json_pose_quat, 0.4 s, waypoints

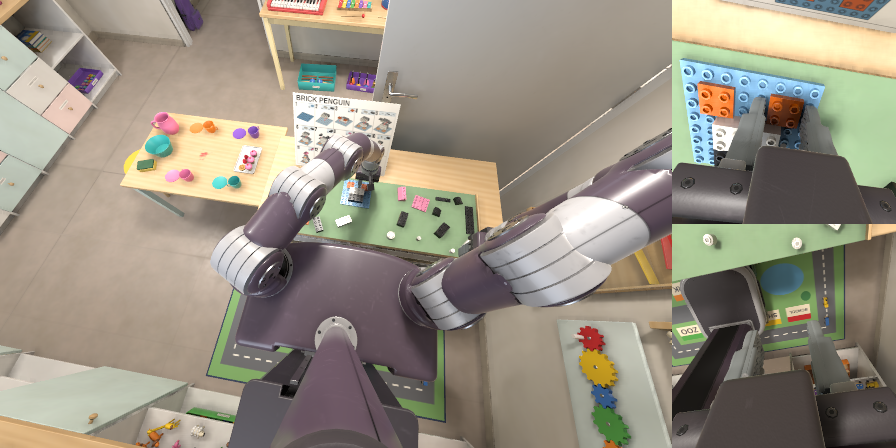R 232 -381 207, 0 0 -100, 0 -100 0, 44. L 527 -34 35, 0 0 -100, -1 -100 0, 36. Base. Camera -2 7 895, 36 6 -93, 16 -99 0
{"right": {"position": [0.232, -0.381, 0.207], "rotation": [0.001, -1.000, 0.002, 0.001], "gripper": 0.044}, "left": {"position": [0.527, -0.034, 0.035], "rotation": [0.002, -1.000, 0.006, 0.001], "gripper": 0.036}, "base": [0.000, 0.000, 0.000]}

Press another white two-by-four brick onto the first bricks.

{"right": {"position": [0.268, -0.418, 0.160], "rotation": [0.003, -0.992, 0.126, 0.003]}, "left": {"position": [0.497, 0.010, 0.081], "rotation": [0.002, -1.000, 0.006, 0.000]}}
